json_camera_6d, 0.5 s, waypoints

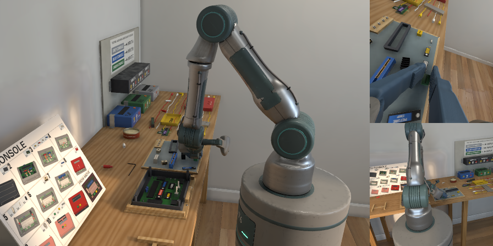R 53 127 1478, 13 35 93, 99 4 -15, 15. Base. Camera 660, 4 -94 -35
{"arm": {"position": [0.053, 0.127, 1.478], "rotation": [0.085, -0.936, 0.341, 0.988, 0.036, -0.150], "gripper": 0.015}, "base": [0.000, 0.000, 0.000]}

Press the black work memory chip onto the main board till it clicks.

{"arm": {"position": [0.053, 0.137, 1.481], "rotation": [0.086, -0.936, 0.340, 0.988, 0.036, -0.150], "gripper": 0.025}, "base": [0.000, 0.000, 0.000]}
